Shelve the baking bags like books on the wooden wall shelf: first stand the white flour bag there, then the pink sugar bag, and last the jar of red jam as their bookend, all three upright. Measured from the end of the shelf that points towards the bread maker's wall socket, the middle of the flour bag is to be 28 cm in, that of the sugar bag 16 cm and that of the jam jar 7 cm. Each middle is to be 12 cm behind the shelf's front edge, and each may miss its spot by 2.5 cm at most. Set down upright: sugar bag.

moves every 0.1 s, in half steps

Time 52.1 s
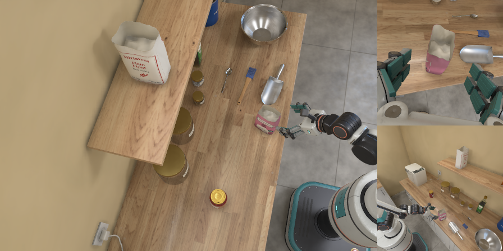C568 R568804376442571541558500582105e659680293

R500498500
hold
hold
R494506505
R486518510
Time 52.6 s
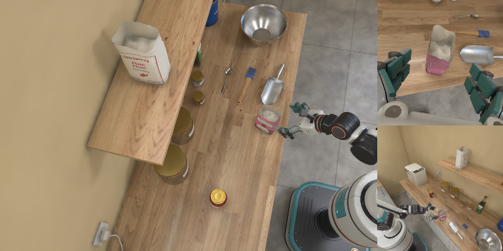C568 R567805377442571541558500582105e658680294

R475530520500502500500
R468538523
R460546527
R460548529500502500500
R467540525
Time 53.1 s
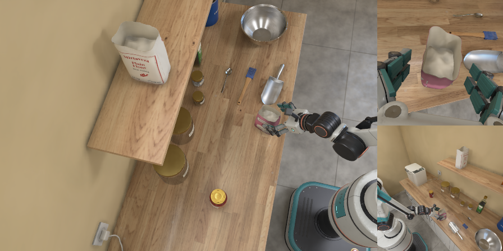C568 R557818384443570542559500580105e638683314

R478530518
R486520510
R489514507498500499460
R494506505498500499460
R497502501500500500460
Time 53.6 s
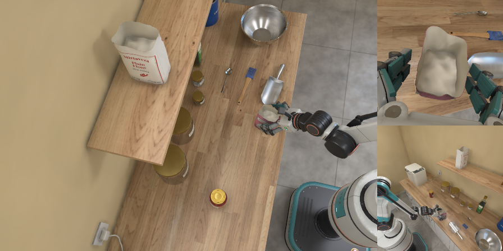C568 R553823387443571542559501580099e629687322

hold
R500498500500500500460
hold
hold
hold
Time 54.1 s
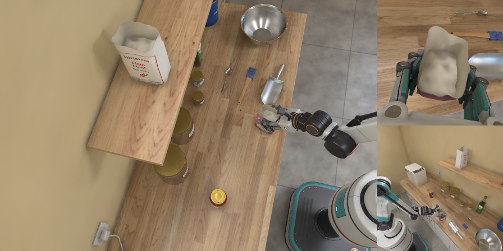C568 R553823387443571542559500581060e629687322

hold
hold
R503494499
R503480499e497484501
R503462499e500466500
R504446499e503454497
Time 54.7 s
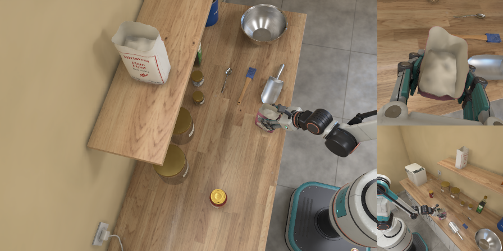C568 R553819387443571542559500580060e629683322

R505438497e515450486
R504440495502500501500e512452487
R504450495e504458495
R503456499e499462502
R502458501e497462501
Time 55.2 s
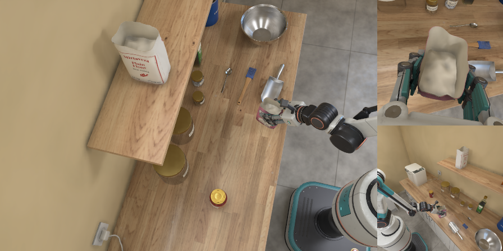C568 R553805387443571542559500580060e631671320

R503466499e488466511
R503480497e485480514
hold
hold
hold
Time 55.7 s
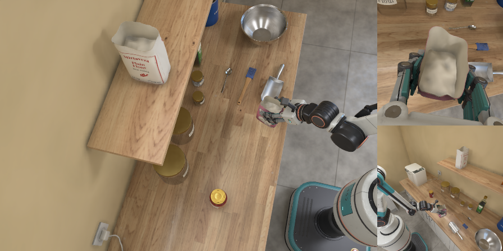C568 R553803387443571542559500580060e629667322

hold
R496478492500498500500
R485462489
R475442480501496503500
R466426475501494503500
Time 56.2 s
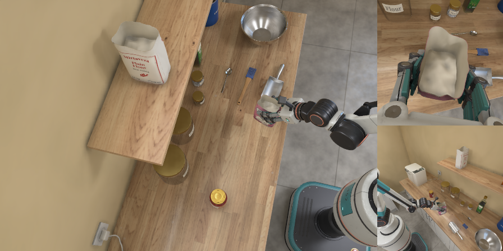C568 R548794385442571540557500582060e634664316

R456412472501492503500
R451404470501492503500
R449402469501492503500
R449402469501492503500
R449402469501490503500
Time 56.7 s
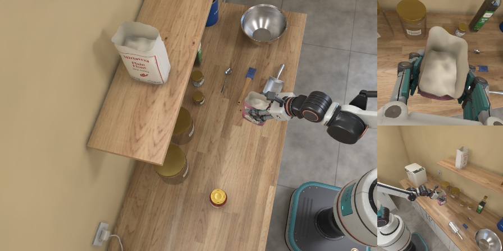C568 R534770377440571536551500586060e651660300

R449402469501490503500
R451404470501492503500
R451404470501492504500
R449402469501492504500
R450402472501492503500
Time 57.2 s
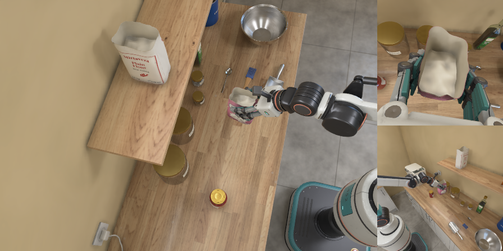C568 R519744369437571531545500590060e659660295

R451404470501492503500
R451402470499490502500
R451402470499490502500
R450402472501492503500
R450402472501492503500
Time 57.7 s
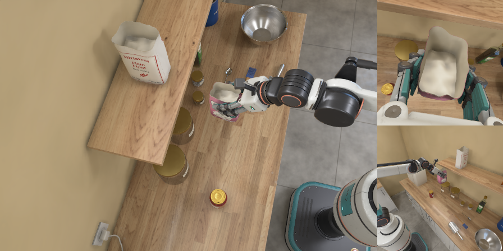C568 R505719361435571526537500593060e657660296

R449402469501492503500
R449404469501492503500
R448404471499492502500
R443408476499492502500
R432416483501492503500
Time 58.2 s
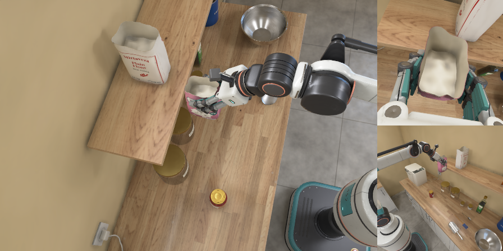C568 R488695353433572521530500595060e647660300

R417432491501494504500
R408448499501494504500
R401466507
R401482515499498502500
R401498522
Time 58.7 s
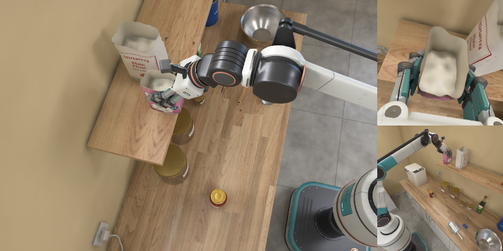C568 R461686355432571519527500596060e620667308

R404508527
R412516527
R426522523
R455528516
R483528507
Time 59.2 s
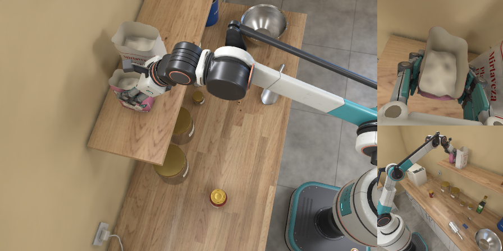C568 R439694360432571519527500596060e596681315

R503522503
R508514500
R506506502
hold
hold
R502500501500500500515
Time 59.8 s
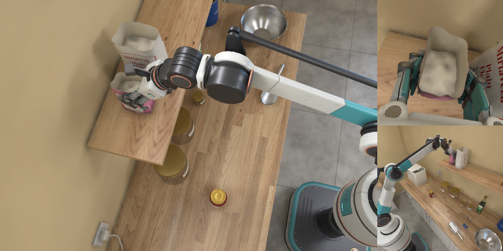C568 R440698360432571519527500596060e597680315

hold
hold
hold
R506498502
R517492499
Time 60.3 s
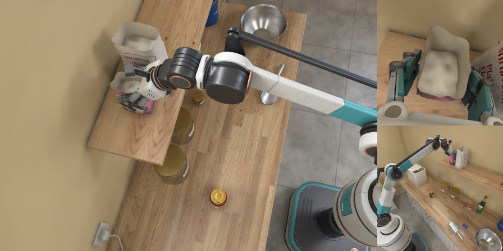C568 R440698360432571519527500596075e596680315

R529486494
R548478488
R564472484
R579468481
R589466477
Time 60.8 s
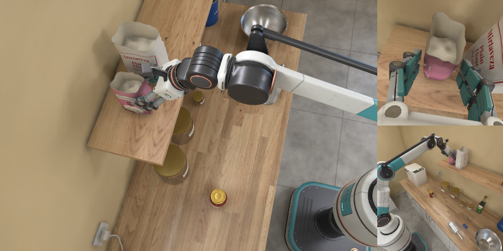C568 R453693357431570519527500596075e611671310

R591468476
R593470476500500500508
R593474476
R591476476501500498513
R582480479
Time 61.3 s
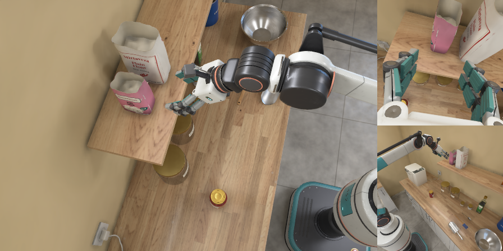C568 R478686350431570519527500596088e636662303

R568484483
R548488488
R532492491
R516494497
R508496500498500499503
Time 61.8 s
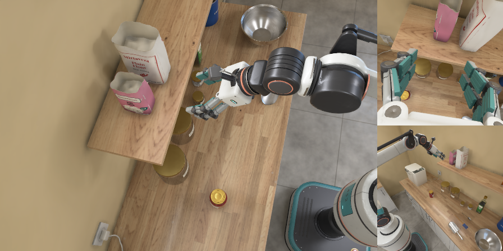C568 R490683347432571519527500596088e647660299

hold
hold
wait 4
R504496501
hold
hold
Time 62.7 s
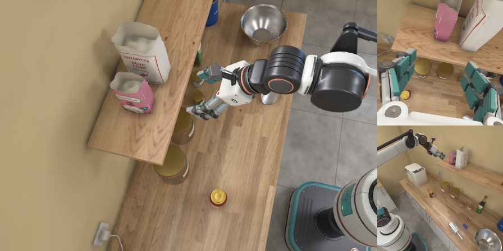C568 R490683347432571519527500596091e647660300

hold
R506512494500502500500
R509528486500504500500
R512548474502508501500
R514564467500512500504
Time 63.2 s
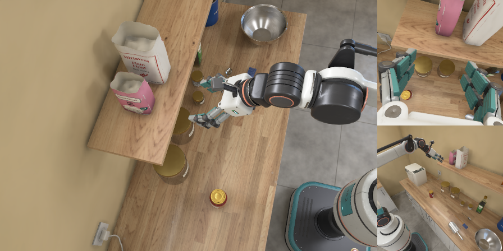C568 R491692343433571522531500595091e650660298

R516580457500514500500
R517588453500516500506
R519592452500516500500
R519592453498514499500
R519592453499514497500
